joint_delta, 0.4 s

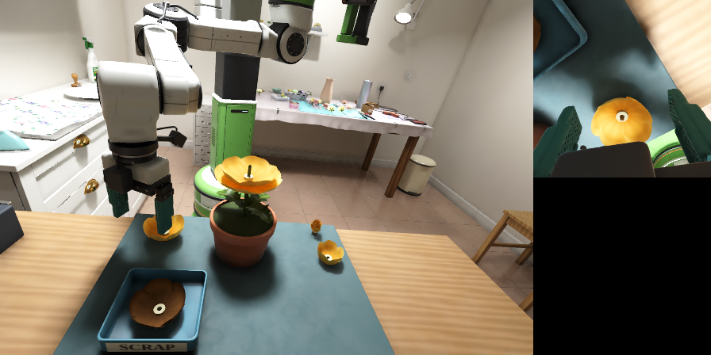R joints 86 90 -104 87 90 -76 47, 717 -463 95, 0 0 -100, -71 -70 0, 87. Torso joints 407. Camera 1136 -459 410, -76 44 -47, 43 89 14

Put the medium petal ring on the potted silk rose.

R553494486619467511582500
